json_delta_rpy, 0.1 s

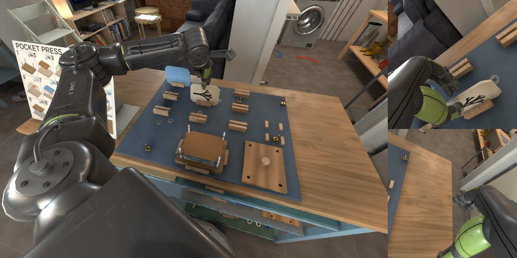R 457 -158 296, 0 0 -100, 100 0 0, 96, tips 15 -12 123, 21 106 124, 4 106 125, -13 107 122, -28 104 102. L 549 347 113, 0 0 -100, -93 -38 0, 16, tips 15 -31 124, 24 -62 126, 6 -62 125, -10 -40 66, -21 -39 59. Base. Head 38 50. Camera 83 48 483, 50 39 -77, 61 -79 0

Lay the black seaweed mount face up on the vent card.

{"left": {"position": {"x": 0.1, "y": -0.1, "z": -4.8}, "grip": 0.10, "index": {"index_x": 0.1, "index_y": 2.1, "index_z": 0.1}, "middle": {"middle_x": 0.0, "middle_y": 2.2, "middle_z": 0.1}}}
